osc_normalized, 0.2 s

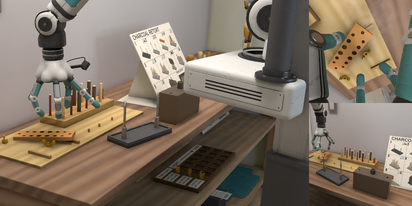R 579 252 113, -6 -4 -100, -31 95 -2, 84, tips 0 -56 147, 111 -36 131, 28 39 147, -27 38 147, -113 -36 129. Base. Camera -531 1188 580, 60 -75 -29, -77 -64 6

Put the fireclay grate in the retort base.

[0.163, 0.065, -0.087, 0.022, 0.016, 0.309, 0.06, 0.000, 0.043, 0.000, 0.000, 0.000, 0.000, -0.009, -0.022, 0.000, 0.013, -0.019, 0.000, 0.000, 0.000, 0.000, 0.000, 0.000, 0.000]
